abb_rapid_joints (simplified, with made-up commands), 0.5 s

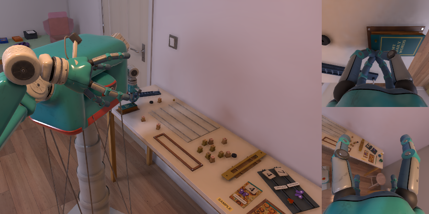R joints 33 72 24 122 -68 73 -80, 377 -288 620, 54 77 -34, 77 -61 -15, 126, tips 0 -73 123, 72 0 123, 0 72 123, -72 0 123. L joints -53 6 47 117 43 -86 56, -65 539 50, 1 1 -100, 29 -96 0, 2, tips 0 8 122, 9 0 122, 0 -8 122, -9 0 121. Torso joints 581. Base. Camera 728 -792 898, -35 79 -50, 90 43 5
T_ROB_R: MoveAbsJ [33.2,71.5,23.5,122.1,-67.9,73.5,-79.9], v10, fine, tool0;
T_ROB_R: g_MoveTo 126.1;
T_ROB_R: Set_thumb [0.0,-72.6,123.2];
T_ROB_R: Set_index [72.4,0.0,123.3];
T_ROB_R: Set_middle [0.0,72.4,123.3];
T_ROB_R: Set_ring [-72.4,0.0,123.3];
T_ROB_L: MoveAbsJ [-52.6,6.3,47.1,117.1,43.1,-86.1,55.6], v10, fine, tool0;
T_ROB_L: g_MoveTo 2.4;
T_ROB_L: Set_thumb [0.0,7.7,121.6];
T_ROB_L: Set_index [8.7,0.0,121.6];
T_ROB_L: Set_middle [0.0,-8.0,121.7];
T_ROB_L: Set_ring [-9.0,0.0,121.2];
Set_torso [581.2];
Set_base [0.0,0.0,0.0];

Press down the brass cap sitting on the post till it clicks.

T_ROB_R: MoveAbsJ [33.2,71.5,23.7,121.9,-67.8,73.6,-80.1], v10, fine, tool0;
T_ROB_L: MoveAbsJ [-52.8,7.3,47.9,118.8,44.4,-88.3,57.1], v30, fine, tool0;
T_ROB_L: g_MoveTo 10.8;
T_ROB_L: Set_thumb [0.0,16.3,122.1];
T_ROB_L: Set_index [15.8,0.0,122.1];
T_ROB_L: Set_middle [0.0,-15.6,122.1];
T_ROB_L: Set_ring [-15.9,0.0,121.8];
Set_base [0.3,0.0,0.0];
